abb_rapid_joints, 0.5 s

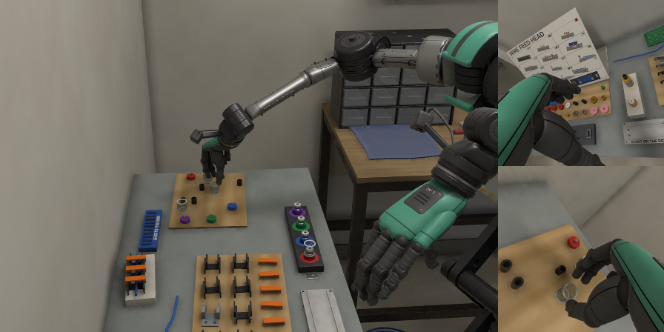R joints 81 70 -98 70 -127 71 -79, 488 -612 55, 0 0 -100, 6 -100 0, 29, tips 15 25 125, 23 68 125, 6 69 125, -10 40 66, -22 39 60. L joints 66 34 -32 101 42 -103 34, 564 192 321, 0 0 -100, -100 0 0, 96, tips 15 12 123, 21 -106 124, 4 -106 125, -13 -107 122, -28 -104 102. Torso joints 283. Base. Camera 1029 693 827, -39 -79 -47, -90 44 0
T_ROB_R: MoveAbsJ [80.8,69.5,-97.7,70.5,-126.8,71.4,-78.6], vmax, fine, tool0;
T_ROB_R: g_MoveTo 28.8;
T_ROB_R: Set_thumb [14.9,24.9,124.6];
T_ROB_R: Set_index [23.5,68.4,125.3];
T_ROB_R: Set_middle [6.4,69.0,125.2];
T_ROB_R: Set_ring [-10.2,40.4,66.5];
T_ROB_R: Set_little [-21.6,38.6,59.8];
T_ROB_L: MoveAbsJ [66.4,33.9,-32.1,101.1,42.0,-103.0,33.8], vmax, fine, tool0;
T_ROB_L: g_MoveTo 96.0;
T_ROB_L: Set_thumb [15.1,12.0,123.1];
T_ROB_L: Set_index [21.1,-105.7,124.2];
T_ROB_L: Set_middle [4.0,-106.2,125.3];
T_ROB_L: Set_ring [-12.5,-106.9,121.5];
T_ROB_L: Set_little [-28.1,-104.4,102.2];
Set_torso [283.2];
Set_base [0.0,0.0,0.0];

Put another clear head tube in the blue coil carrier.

T_ROB_R: MoveAbsJ [79.3,68.4,-98.1,69.2,-126.9,69.9,-77.5], vmax, fine, tool0;
T_ROB_R: Set_thumb [15.0,24.3,124.7];
T_ROB_R: Set_index [23.5,68.4,125.4];
T_ROB_R: Set_middle [6.3,69.0,125.1];
T_ROB_R: Set_ring [-10.2,40.5,66.5];
T_ROB_R: Set_little [-21.4,38.6,59.8];
Set_base [0.1,-0.1,0.0];
